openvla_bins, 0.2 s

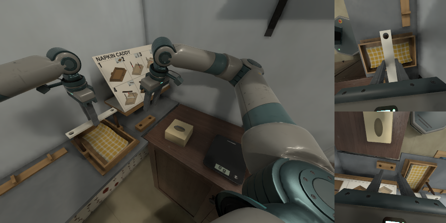R -82 -30 573, -27 62 73, -58 50 -64, 50. L -333 41 539, -4 77 64, -81 -40 43, 33. Base. Camera 529, 0 -78 -62

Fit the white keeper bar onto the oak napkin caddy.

128 128 128 128 128 128 99 128 135 133 128 128 127 0 128 128 128
